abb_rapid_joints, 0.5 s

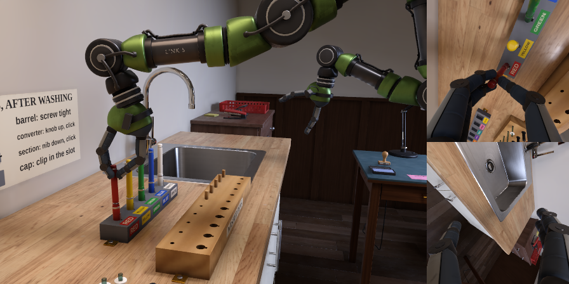R joints 20 -22 137 0 -109 2, 393 -339 201, 67 -27 -70, 64 -27 72, 126, tips 0 -75 146, 12 74 147, -12 74 147. L joints 13 51 32 3 -108 5, 710 367 145, 26 7 -96, -91 -30 -27, 0, tips 0 8 144, 12 -11 147, -12 -9 146. Torso joints 830. Base. Camera 306 1034 365, 27 -94 -20, -96 -28 2
T_ROB_R: MoveAbsJ [20.3,-22.2,136.7,0.1,-108.6,1.9], vmax, fine, tool0;
T_ROB_R: g_MoveTo 126.1;
T_ROB_R: Set_thumb [0.0,-74.9,145.6];
T_ROB_R: Set_index [11.5,73.7,146.7];
T_ROB_R: Set_middle [-11.5,73.7,146.7];
T_ROB_L: MoveAbsJ [13.5,51.2,32.2,2.7,-107.5,4.7], vmax, fine, tool0;
T_ROB_L: g_MoveTo 0.4;
T_ROB_L: Set_thumb [0.0,7.9,144.5];
T_ROB_L: Set_index [11.5,-10.7,146.6];
T_ROB_L: Set_middle [-11.5,-8.5,146.2];
Set_torso [829.8];
Set_base [0.0,0.0,0.0];

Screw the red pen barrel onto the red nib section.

T_ROB_R: Set_index [11.5,73.6,146.8];
T_ROB_R: Set_middle [-11.5,73.6,146.8];
T_ROB_L: MoveAbsJ [12.9,50.0,34.4,-23.1,-92.4,-70.1], vmax, fine, tool0;
T_ROB_L: g_MoveTo 0.0;
T_ROB_L: Set_thumb [0.0,-2.5,139.9];
T_ROB_L: Set_index [11.5,-2.3,143.2];
T_ROB_L: Set_middle [-11.5,0.3,142.5];
Set_base [0.1,-0.1,0.0];
